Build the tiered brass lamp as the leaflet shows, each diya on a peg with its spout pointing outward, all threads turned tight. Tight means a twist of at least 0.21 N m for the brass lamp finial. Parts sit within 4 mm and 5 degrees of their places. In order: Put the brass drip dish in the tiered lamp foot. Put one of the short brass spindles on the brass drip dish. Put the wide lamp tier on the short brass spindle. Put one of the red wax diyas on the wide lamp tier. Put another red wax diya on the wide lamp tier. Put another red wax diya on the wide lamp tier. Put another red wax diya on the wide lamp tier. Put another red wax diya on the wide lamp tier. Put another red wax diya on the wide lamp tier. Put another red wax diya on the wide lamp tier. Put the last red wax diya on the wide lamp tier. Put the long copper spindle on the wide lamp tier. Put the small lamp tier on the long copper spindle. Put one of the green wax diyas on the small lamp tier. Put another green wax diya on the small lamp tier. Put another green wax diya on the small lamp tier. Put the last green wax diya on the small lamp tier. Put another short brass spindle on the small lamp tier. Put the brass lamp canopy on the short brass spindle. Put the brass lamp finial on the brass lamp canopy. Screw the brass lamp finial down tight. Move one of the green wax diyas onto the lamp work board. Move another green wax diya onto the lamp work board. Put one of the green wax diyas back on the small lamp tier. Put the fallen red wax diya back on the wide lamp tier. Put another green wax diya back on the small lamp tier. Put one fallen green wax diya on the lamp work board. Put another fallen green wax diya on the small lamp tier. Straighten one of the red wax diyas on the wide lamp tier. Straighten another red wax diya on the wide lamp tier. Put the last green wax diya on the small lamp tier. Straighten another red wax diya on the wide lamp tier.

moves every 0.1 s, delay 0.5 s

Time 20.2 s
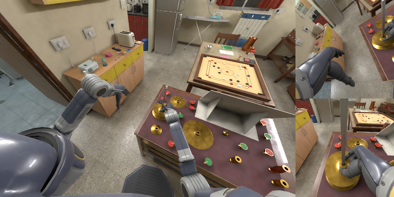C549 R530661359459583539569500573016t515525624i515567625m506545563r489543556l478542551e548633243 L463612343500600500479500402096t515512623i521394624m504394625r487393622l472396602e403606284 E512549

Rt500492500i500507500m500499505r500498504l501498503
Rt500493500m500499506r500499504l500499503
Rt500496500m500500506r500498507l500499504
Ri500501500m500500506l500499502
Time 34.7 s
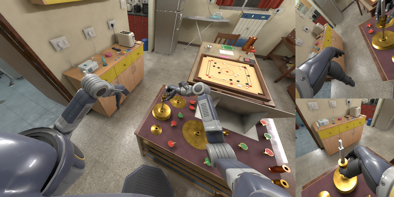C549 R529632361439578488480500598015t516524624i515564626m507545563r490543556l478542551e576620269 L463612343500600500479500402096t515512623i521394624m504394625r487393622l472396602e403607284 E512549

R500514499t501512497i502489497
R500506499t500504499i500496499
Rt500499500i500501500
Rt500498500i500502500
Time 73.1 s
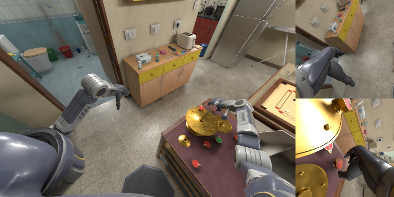C549 R633663364534590526439500579033t515513624i515580625m506544574r490540566l479539560e598609264 L463612343500600500479500402096t515512623i521394624m504394625r487393622l472396602e403606284 E512549

Rt500504500i500496500
Rt500505500i500495500
Ri500495500
Rt500504500i500495500
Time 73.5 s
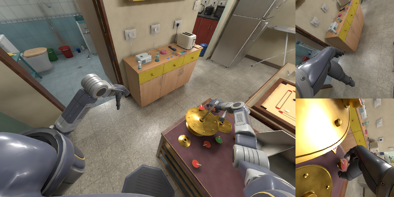C549 R632667364534590526439500579033t515513624i515580625m506544574r490540566l479539560e597610265 L463612343500600500479500402096t515512623i521394624m504394625r487393622l472396602e403606284 E512549

Rt500504500i500495500
hold
Rt500503500i500496500
Rt500499500i500499500
Rt500505499i500494499m500500499r500500499l500500499
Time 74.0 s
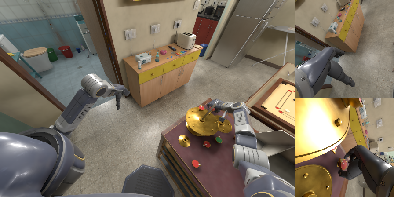C549 R632667364534590526439500579026t515518624i515575625m506544574r490540566l479539560e597610265 L463612343500600500479500402096t515512623i521394624m504394625r487393622l472396602e403606284 E512549

Rt501510498i501490498m500500497r500500497l501500497
Rt501513498i501488498
Rm500500497r500500497
Rt501513498i502488498m500500497r500500497l501500498
Rm500500497l500500498
Ri501487497m500500497r500500497l500500498
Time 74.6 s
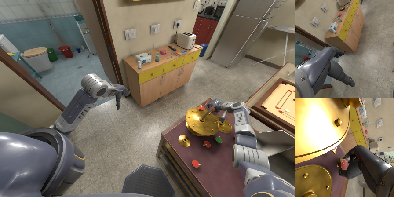C549 R632667364534590526439500579023t515520624i515572625m506544574r490540566l479539559e597610265 L463612343500600500479500402096t515512623i521394624m504394625r487393622l472396602e403606284 E512549

R499498499m500500497r500500497l500500498
R499492499
R499484500500501500500m500500497r500501497l500501498
R496473503500502500500
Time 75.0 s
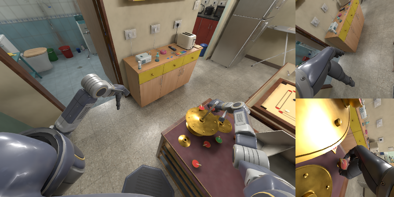C549 R632667364534590526439500579021t515522624i515571625m506544570r490540562l479539556e597610265 L463612343500600500479500402096t515512623i521394624m504394625r487393622l472396602e403606284 E512549

R492462508500503500500m500500497l500501498
R487456515500505500500
R483455521500506501500m500501498r499501499l500501499
R479456527500508500500e502483519
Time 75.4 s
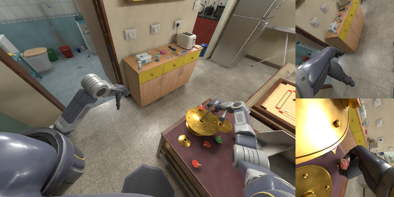C549 R632666364534590526439500579021t515522624i515571625m506544567r491540559l479539554e597610265 L463612343500600500479500402096t515512623i521394624m504394625r487393622l472396602e403606284 E512549

R476459529500510500500e500481522
R473461529501512500500t500512497r500502499
R470462527501514500500
R469467521500516500500
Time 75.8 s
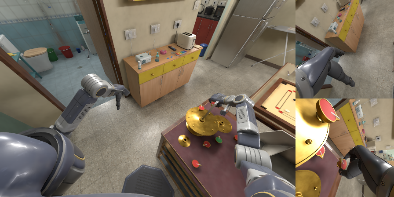C549 R629651368535591524443500582021t515522624i515571625m506544564r491541557l479540552e598608266 L463612343500600500479500402096t515512623i521394624m504394625r487393622l472396602e403606285 E512549

R469474514500518500500
R470482508501519500500
R471487504501519500500
R474492499500519501500
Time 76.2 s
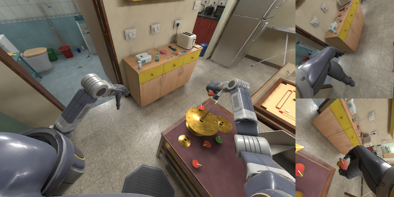C549 R620634380538591519456500590021t515522624i515571625m506545563r490542556l478541551e598601274 L463611343500600500479500402096t515512623i521394624m504394625r487393622l472396602e403606284 E512549

R475494496500519501500
R476497494500519500500
R476499492500519500500
R477500489500519500500
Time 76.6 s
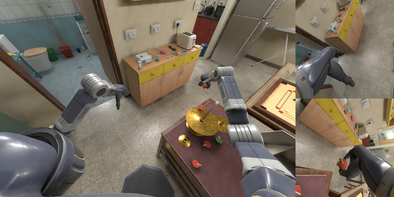C549 R607622387542590509480500598021t515522624i515571625m506545563r490543556l478541551e592596283 L463611343500600500479500402096t515512623i521394624m504394625r487393622l472396602e403606284 E512549

R478501487500518500500
R480502484500518500500
R482504479500519500500
R484506472500519500500e491505500
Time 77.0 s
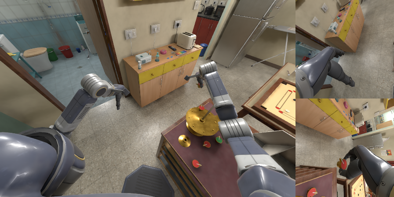C549 R596620386542591497509500600021t515522624i515571625m506545563r490543556l478541551e586595288 L463611343500600500479500402096t515512623i521394624m504394625r487393622l472396602e403606284 E512549

R486509465500519500500e495509496
R491512457499517501500
R497515451499515501500
R500519451499513500500
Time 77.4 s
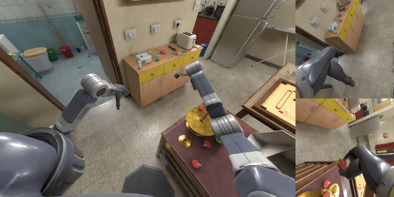C549 R586620380540591485536499593021t515522624i515571625m506545563r490543556l478541551e579595291 L463611343500600500479500402096t515512623i521394624m504394625r487393622l472396602e403606284 E512549

R501522457499511500500
R501523470499507500500
R501520483499504500500
R500512493
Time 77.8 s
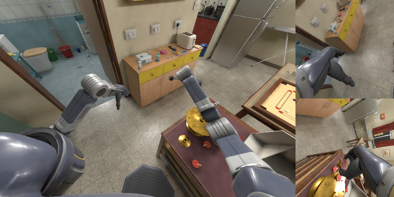C549 R580625366534591475560499580021t515522624i515571625m506545563r490543556l478541551e577601288 L463612343500600500479500402096t515512623i521394624m504394625r487393622l472396602e403606284 E512549

hold
Rt499512498i502487497
hold
R501499498
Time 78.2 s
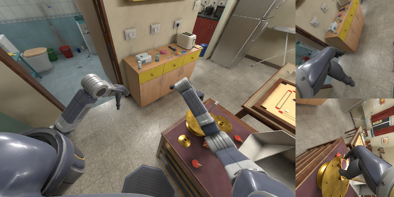C549 R579635348530591470572499569021t515522624i515571625m506545563r490543556l478541551e577613277 L463612343500600500479500402096t515512623i521394624m504394625r487393622l472396602e403606285 E512549

hold
R501503499
R503508501500501500500
R503511501
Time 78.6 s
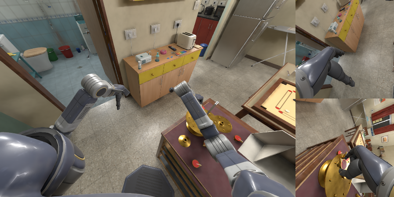C549 R579637347529591469573500568021t514521624i515571625m506545563r490543556l478541551e577613277 L463612343500600500479500402096t515512623i521394624m504394625r487393622l472396602e403606284 E512549

R502510500
R500508499t502513498
R499506498
R499504498t501506499i501494499
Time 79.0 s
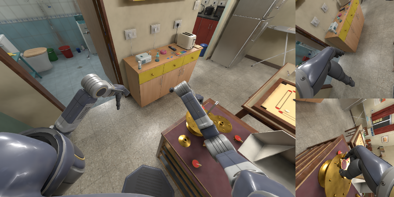C549 R579637347529591469573500568021t513521624i515570625m506545563r490543556l478541551e577614276 L463612343500600500479500402096t515512623i521394624m504394625r487393622l472396602e403606284 E512549

Rt499500500i500499500
Rt499498500i500501500
Rt499497500i500503500
Rt500496500i500504500
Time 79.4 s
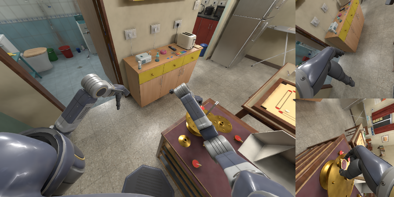C549 R580642347529591469574500568021t513521624i515570625m506545563r490543556l478541551e576615275 L463612343500600500479500402096t515512623i521394624m504394625r487393622l472396602e403606284 E512549

Rt501494500i500507500m500499503r500499502l500499502
R501500499t501496500m500499507r500497503l501497503
Rt501498500m500498508r500498506l500498505
Rt501500500m500499507r500499504l500499503
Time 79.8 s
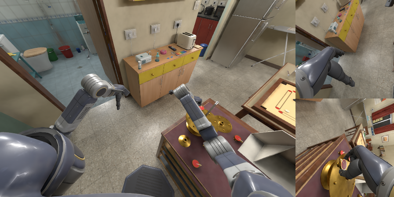C549 R580643347529590469573500568023t513520624i515572625m506545563r490543556l478541551e576615275 L463612343500600500479500402096t515512623i521394624m504394625r487393622l472396602e403606284 E512549

Rm500500505r500500503l500500502
Rr500500502l501500502
Rm500501502r500500502
Rr500500502
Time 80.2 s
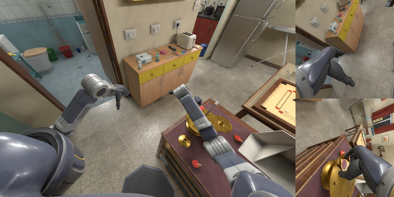C549 R580643347529590469573500568032t514514624i515579625m506544567r490541558l479539553e576615275 L463612343500600500479500402096t515512623i521394624m504394625r487393622l472396602e403606284 E512549

Rr500500502l500500502
Rr500500502
R500492499t500499500i500501500r500500502
R500480499l500500501
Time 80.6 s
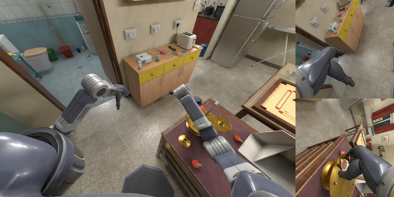C549 R580643347529590469574500568032t515514624i515579625m506543573r490540562l479539557e576615275 L463612343500600500479500402096t515512623i521394624m504394625r487393622l472396602e403606284 E512549

R505469500503498502500
R513464503506494506500e516493500
R520466505508491509500
R523471507509489510500
R524476508509489511500
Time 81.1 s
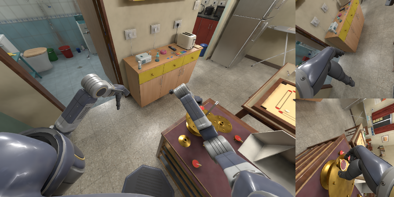C549 R580640347529591469574500568032t515514624i515579625m506544574r490540565l479539559e576615275 L463612343500600500479500402096t515512623i521394624m504394625r487393622l472396602e403606284 E512549

R524480508509489512500
R524486508509488512500
R524492508508488512500
R525501508507489513500
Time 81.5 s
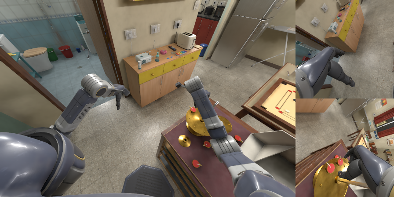C549 R585627350522595480566500575033t515514624i515580625m506544574r490540566l478539560e582612275 L463612343500600500479500402096t515512623i521394624m504394625r487393622l472396602e403606284 E512549

R525509509507489513500
R524518509507489513500
R524526509506489513500
R524533509505489514500
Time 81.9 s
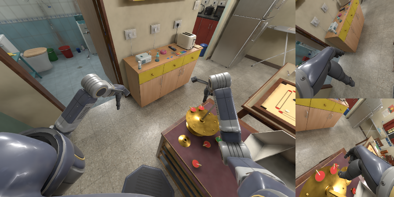C549 R595619354507600496552500585033t515514624i515580625m506544574r490540566l478539560e588612271 L463612343500600500479500402096t515512623i521394624m504394625r487393622l472396602e403606284 E512549

R524539509505489514500
R523542509505489513500
R520540507503490512500
R516538503502491511500
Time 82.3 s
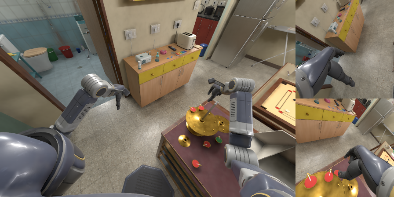C549 R606626360485599505535500594033t515514624i515580625m506544574r490540566l478539560e592613266 L463612343500600500479500402096t515512623i521394624m504394625r487393622l472396602e403606285 E512549

R505536490502490508500
R495534477501490506500
R491529475500493503500
R491522481
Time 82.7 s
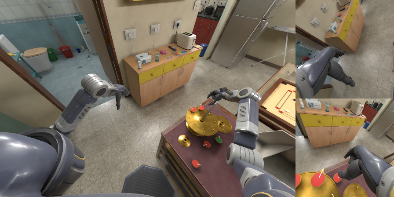C549 R615643364464593507519500598033t515514624i515580625m506544574r490540566l478539560e594610267 L463612343500600500479500402096t515512623i521394624m504394625r487393622l472396602e403606284 E512549

R494511491
R498503497500499500500
hold
hold
